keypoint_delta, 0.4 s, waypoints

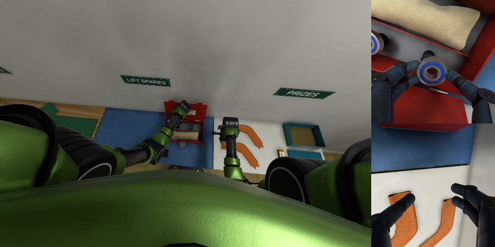R 259 881 287, 4 93 36, 3 -36 93, 58, tips 0 -38 145, 12 37 147, -12 37 146. L -81 912 390, -1 100 0, -99 -1 -16, 38, tips 0 27 144, 12 -29 146, -12 -27 146. Base. Camera 1014, 0 92 39, 100 0 0

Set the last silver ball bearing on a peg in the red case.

R499499499501499505501502497t500500500i500501500m500500500 L507502503516501503487500497t500489497i500511498m500508498 B500500500
